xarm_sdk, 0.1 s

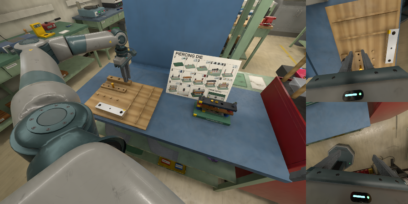R 439 -282 233, 0 0 -100, 0 -100 0, 128. L 473 615 147, 0 -1 -100, -93 -38 1, 33. Base. Head 42 48. Camera 112 54 636, 49 44 -75, 67 -74 0
right.set_servo_cartesian([438.7, -281.7, 233.2, -180.0, 0.1, 0.0])
right.set_gripper_position(850)
left.set_servo_cartesian([472.9, 614.7, 147.2, 179.6, -0.5, -67.9])
left.set_gripper_position(221)
base.move(0.0, 0.0, 0.0)
head.move(42.1, 48.4)

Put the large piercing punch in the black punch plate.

right.set_servo_cartesian([438.8, -281.8, 233.2, -180.0, 0.1, 0.0])
left.set_servo_cartesian([442.0, 685.2, 140.8, 179.7, -0.1, -67.9])
